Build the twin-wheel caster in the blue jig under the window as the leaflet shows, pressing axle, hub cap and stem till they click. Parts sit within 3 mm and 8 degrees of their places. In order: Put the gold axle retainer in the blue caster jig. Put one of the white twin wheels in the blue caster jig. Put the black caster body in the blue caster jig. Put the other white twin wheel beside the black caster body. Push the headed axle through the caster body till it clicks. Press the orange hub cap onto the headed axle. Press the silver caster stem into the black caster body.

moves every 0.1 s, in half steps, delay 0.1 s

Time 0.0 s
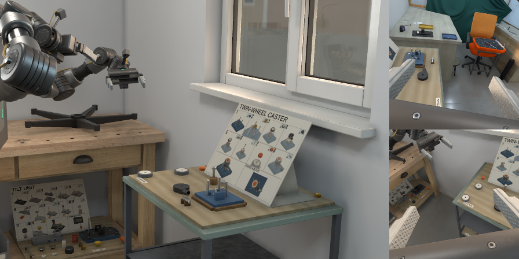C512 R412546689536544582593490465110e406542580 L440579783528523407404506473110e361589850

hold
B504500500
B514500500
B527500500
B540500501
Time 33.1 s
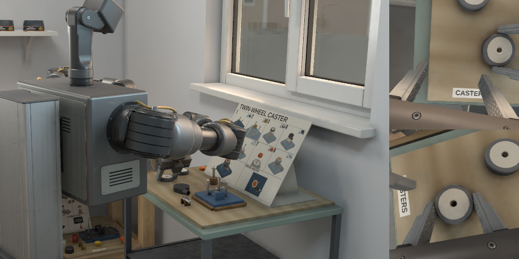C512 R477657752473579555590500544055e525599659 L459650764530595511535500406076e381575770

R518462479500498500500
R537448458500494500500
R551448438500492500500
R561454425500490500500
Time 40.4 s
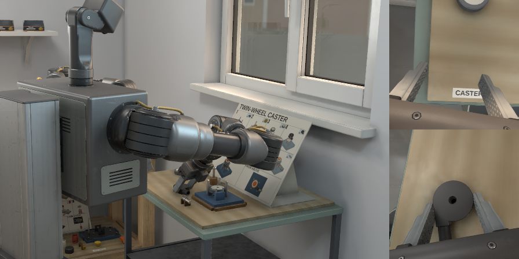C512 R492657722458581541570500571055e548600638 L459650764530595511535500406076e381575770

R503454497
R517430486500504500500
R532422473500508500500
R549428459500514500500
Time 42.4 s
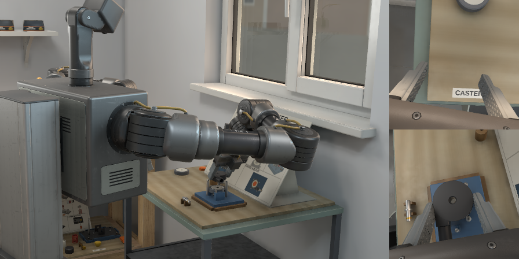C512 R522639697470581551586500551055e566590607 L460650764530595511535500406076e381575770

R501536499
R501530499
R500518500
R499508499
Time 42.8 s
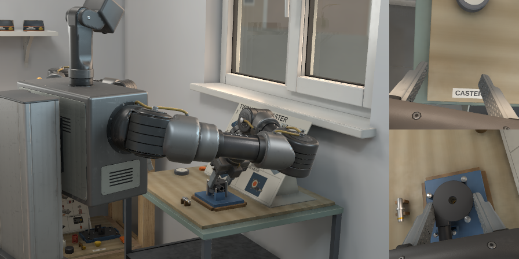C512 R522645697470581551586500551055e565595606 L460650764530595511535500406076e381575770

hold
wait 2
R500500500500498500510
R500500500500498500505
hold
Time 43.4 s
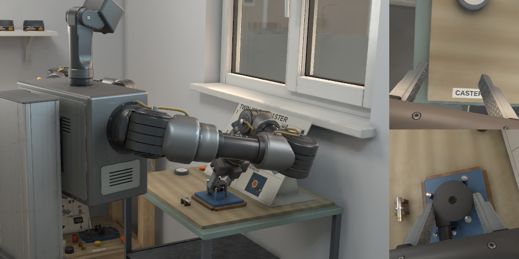C512 R522645697470581551586500551057e565595606 L459650764530595511535500406076e381575770

hold
hold
hold
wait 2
R500474500 L528492508504496493500
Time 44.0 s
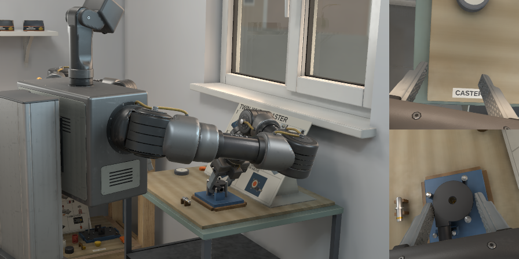C512 R522646697470581551586500551060e565595606 L459650764530595511535500406076e381575770

R504448496500504500500 L557484517506490486500
R534442472500526500500 L582484525510484476500
R565458441500548500500 L592488530514482472500
R586468419501566501500 L599494531517480469500
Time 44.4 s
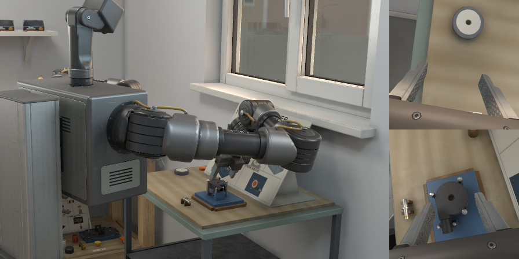C512 R526637694476581554591500541060e566591604 L471648768540590518542500409076e385575770

R595472414501574501500 L596500531516480470500e545528497
R596474412500578500500e513450411 L581508527513484476500e544524496
R595476414500578500500e510428422 L561512524508490483500
R596478409501578499500e501412431 L534510514506494492500
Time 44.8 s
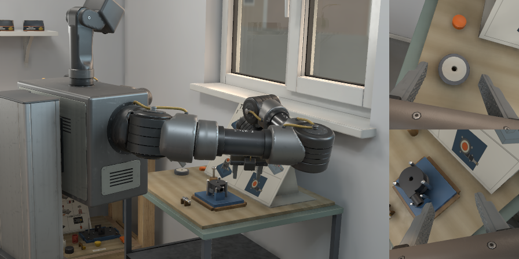C512 R544631677504580560600501492060e570585585 L489648773551580531552500415076e394580770

R597480405501578499500e494402438
R600482399501578499500e489400446 L501500499501500499500
R600486397500576500500e483406460
R599492398499574499500e482414470
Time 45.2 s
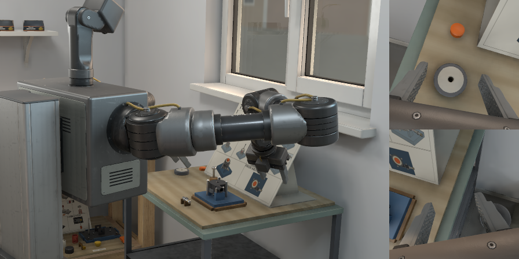C512 R564628658535579550581501442060e569566572 L492649774553578534554500416076e397582770

R593496404499568499500e480426480
R575502419499554499500e486454483
R552504442499536499500e493482487
R528504469499518499500
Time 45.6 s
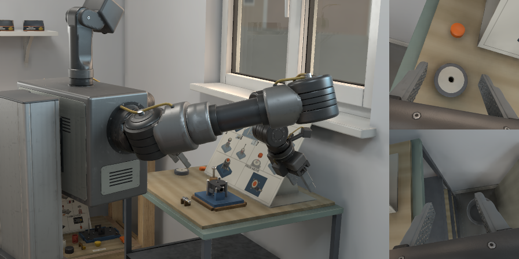C512 R580627640553579532551501414060e566553565 L492650775553578534553500415076e397582770

hold
hold
R499500501
hold
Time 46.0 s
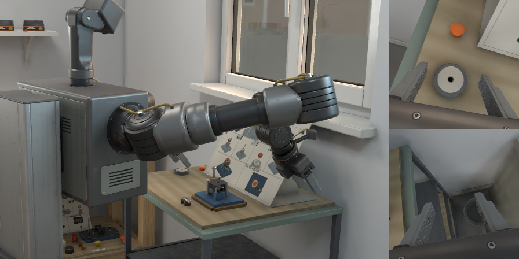C512 R583628637555579529546500411060e565553564 L492650774553578534553500415076e397582770

L500508500
L500526500
L499538501500500500489
L499536501
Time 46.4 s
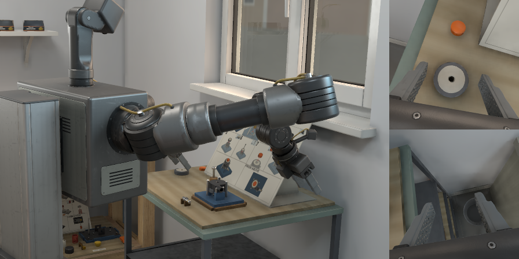C512 R583628637555579529546500411060e565553564 L492653774553578534553500415076e397584770

L500524503
L500510500
hold
hold
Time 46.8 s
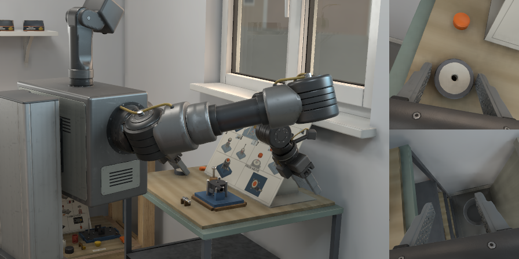C512 R583628637555579529547500411060e565553564 L492657775553578534553500415065e397587769

L500500500500500500478
hold
hold
hold
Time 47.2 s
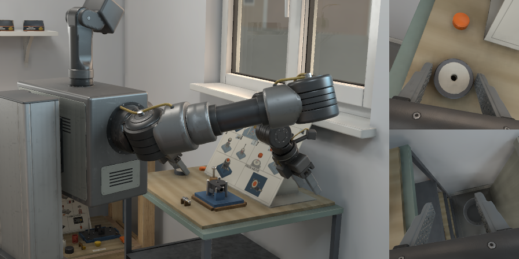C512 R583628637555579529547500411060e565553564 L492657775553578534553500415056e397587769

hold
hold
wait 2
L504480487
L510462473500502500500
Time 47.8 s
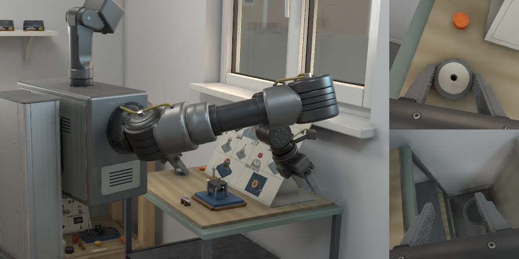C512 R583628637555579529547500411060e565553564 L492657775553578534553500415055e397587769

L523450446500506500500
L530454422500508500500
L538458408500510500500e565466491
L539462404500512500500
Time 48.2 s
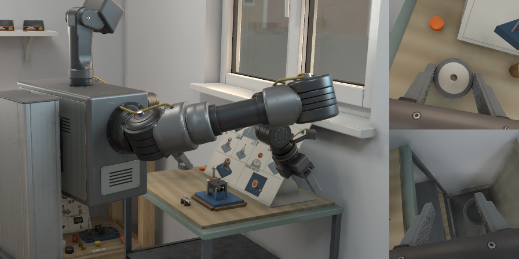C512 R583628637555579529546500411060e565553564 L496648763555578531550500413054e402582769

L539466404500512500500
L538472402500510500500
L539474401501510501500
L539476401501510501500e588464460
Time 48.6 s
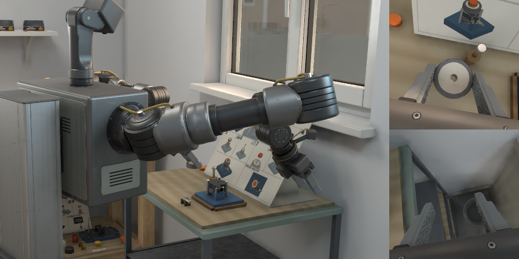C512 R583628637555579529546500411060e565553565 L504641743557577527543500410054e417577765

L541480400499512501500e589446453
L541482397499512501500e586450448
L539484398500510500500e585450440
L538488400500510500500e582456435
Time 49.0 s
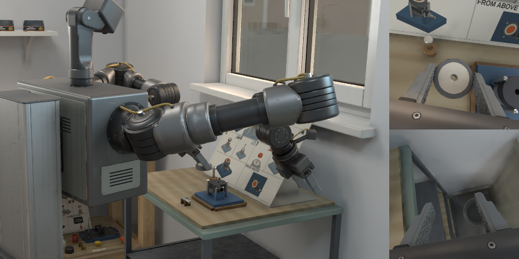C512 R583628637555579529546500411060e565553565 L513637723558578523536500407054e435568756

L538492400500510500500e578462431
L537498404500510500500
L530500422500508500500
L523504443
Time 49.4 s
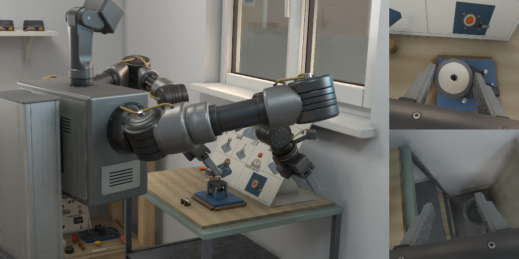C512 R583628637555579529546500411060e565553565 L520636704560578519530501405054e451561742

L511504472
L501502490499502499500
hold
hold
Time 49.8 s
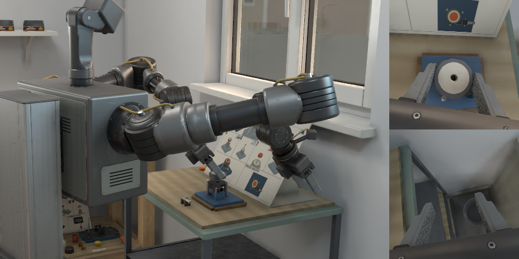C512 R583628637555579529547500411060e565553565 L522637698560578518528500404054e456561737

hold
L501508501
L503516503
L501520504
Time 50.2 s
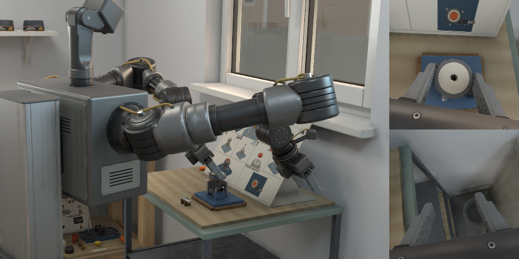C512 R583628637555579529547500411060e565553564 L522638698560578518528500404054e456562738

L501518504
L500512500
hold
hold
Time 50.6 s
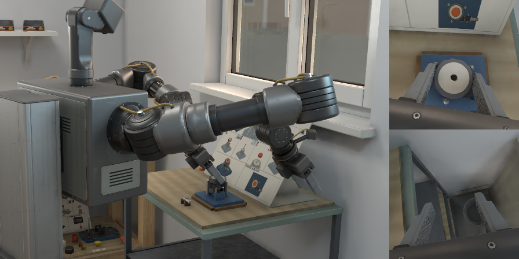C512 R583628637555579529547500411060e565553564 L523641699560578518528500404054e456565738

hold
hold
L499500501501498501514
hold
L500500500500500500500
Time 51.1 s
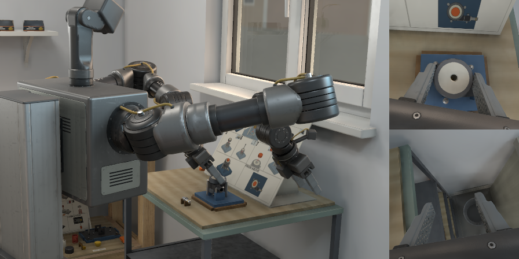C512 R583628637555579529547500411060e565553564 L523641699560578518528500404058e456565738

hold
hold
hold
L500476500
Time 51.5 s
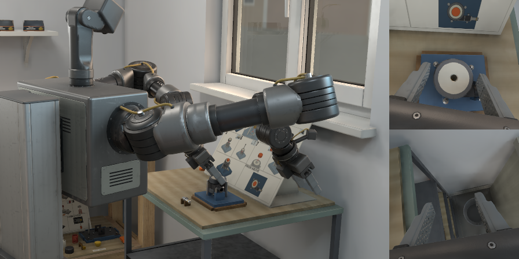C512 R583628637555579529547500411060e565553564 L523641699560578518528500404068e456565738

L499456504e492450497
L499454533500498500500e473440513
L497468565500496500468e456458533
L497484593500496500500
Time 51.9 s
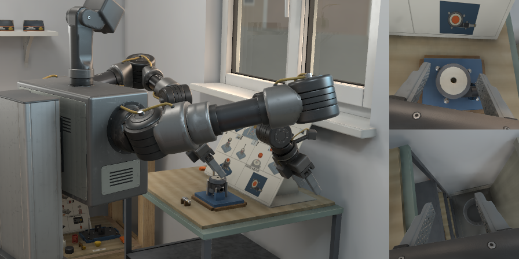C512 R583628637555579529547500411060e565553565 L523635701560578518529500404068e454558738

L497496605500496500500
L494508607500496500500
L496510606500496500500
L496512603500496500500
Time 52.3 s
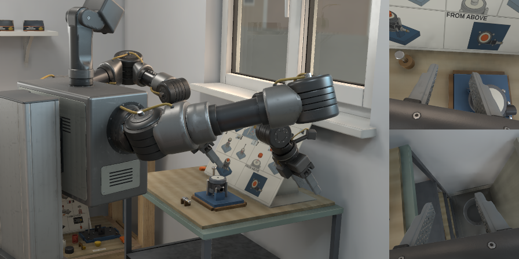C512 R583628638555579529547500411060e565553564 L522633720559578520532500405040e442558749

L496516598500496500500
L496516578
L497514557501498499500
L499508530
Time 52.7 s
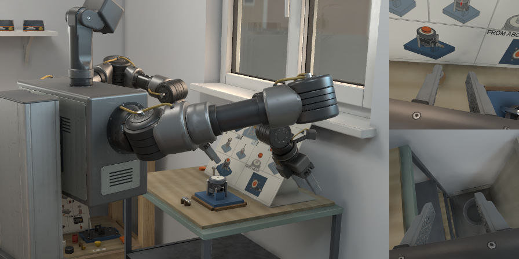C512 R583628637555579529547500411060e565553564 L521636739559578521534500406036e432563757

hold
L500498500
hold
hold
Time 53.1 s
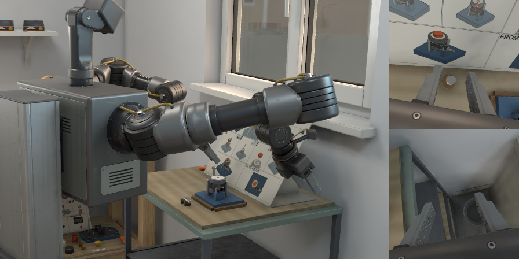C512 R583628637555579529547500411060e565553564 L521637743559578522534501406036e430564759

L501514501
L501526501499500499489
L499530501
L499524501e501512501
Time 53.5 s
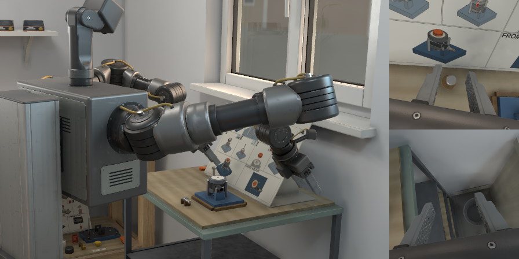C512 R583628637555579529547500411060e565553564 L521640743559578522534500406036e430566759

L500514500
hold
hold
L499500499500500500481
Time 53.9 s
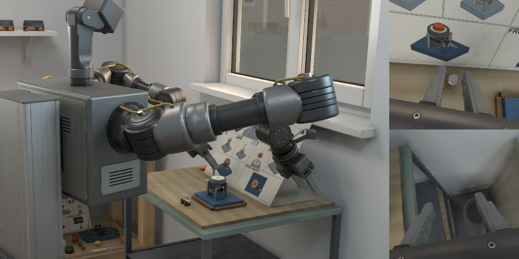C512 R583628637555579529547500411060e565553565 L521643744559577522534500406025e430568759

hold
hold
hold
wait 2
L500478500
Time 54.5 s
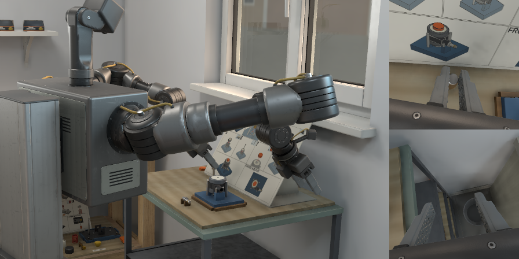C512 R583628637555579529547500411060e565553564 L521643743560577522534500406015e430568759

L500454500
L500432492
L500426480
L503428455
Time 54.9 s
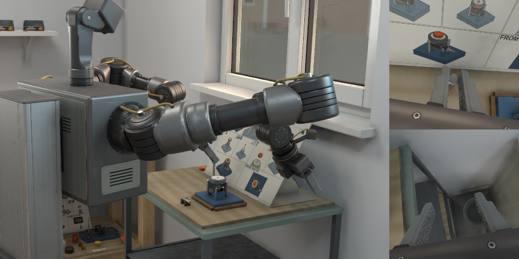C512 R583628638555579529547500411060e565553565 L521636743560577522534500406015e429563759

L503436429
L503446412501502501500e542442458
L504456405e548446452
L506468401499502501500e552456448
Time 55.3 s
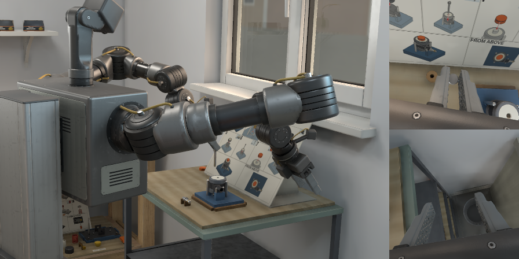C512 R583628638555579529547500411060e565553565 L522622731560577521534500406015e434552753

L504478397
L504494400500502500500
L503508404
L503518424500502500500
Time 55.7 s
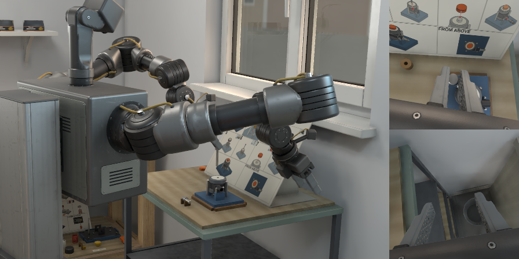C512 R583628637555579529546500411060e565553565 L522618711560578521533500406015e446545742

L503518449
L500514475
hold
hold
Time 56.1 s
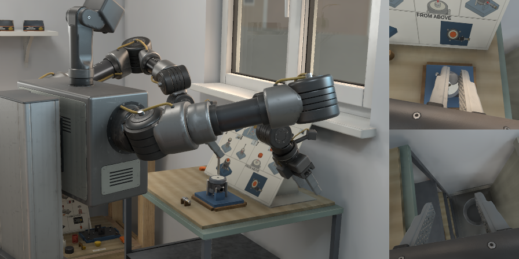C512 R583628637555579529546500411060e565553565 L523621699560578520532500405015e453545734

hold
hold
L500512500
L500526500
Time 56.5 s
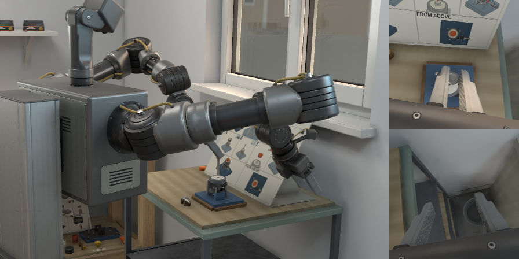C512 R583628637555579529547500411060e565553565 L523621699560578520532500405015e453545734

L499544501
L499554501
L499556499
L499552499
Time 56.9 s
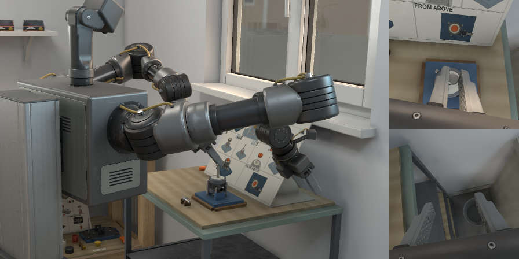C512 R583628637555579529547500411060e565553565 L523629699560578520532500405015e455551734

L499542499
L499528501e504520501
L499520501e503510500
L497524500
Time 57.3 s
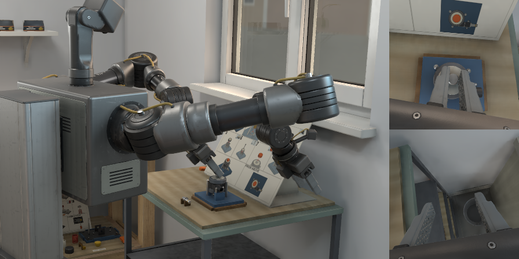C512 R583628637555579529547500411060e565553565 L523637699560577520532500405015e457557735

hold
hold
hold
hold
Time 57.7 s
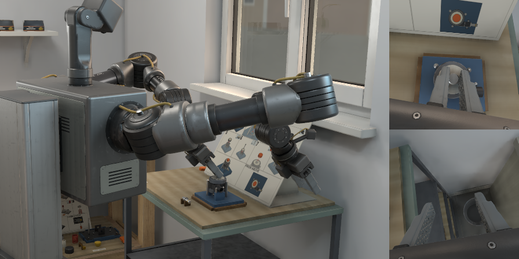C512 R582627637555579529547500411060e565553565 L523638699561576521532500405015e457558735

hold
L499510501
L499500501499500504513
hold
L500498500
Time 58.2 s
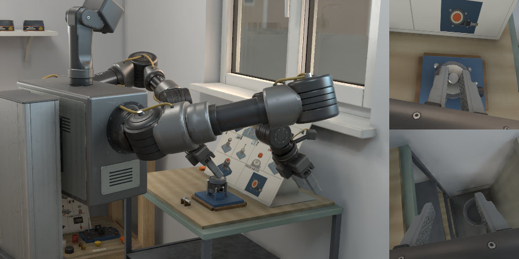C512 R583628637555579529547500411060e565553565 L522638699560577520532500405026e457557734

hold
hold
hold
L500486500
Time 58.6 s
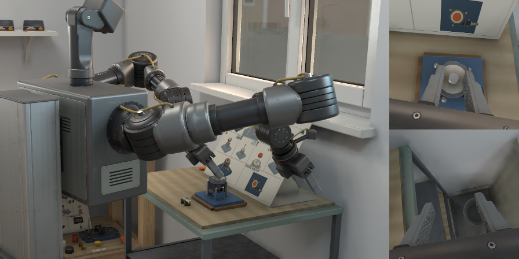C512 R583627637555579529547500411060e565553565 L523637699560578520532500405028e457557734

L500476500500500500472
L500478500
hold
hold
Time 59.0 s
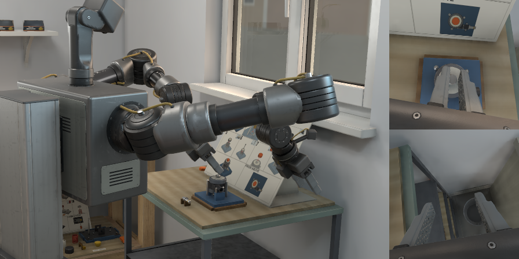C512 R583627637555579529547500411060e565553565 L523634699560578520532500405007e457555734

hold
hold
hold
L499506501
L501512501
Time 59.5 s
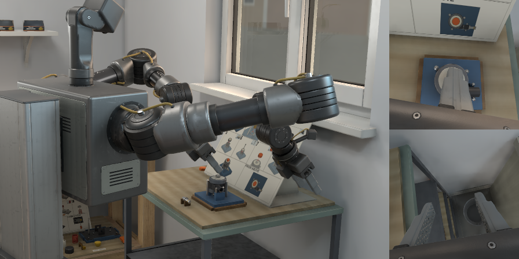C512 R583628637555579529547500411060e565553565 L523634699560578520532500405000e457555734

L503514503
L501514501
L500516500
L500520500
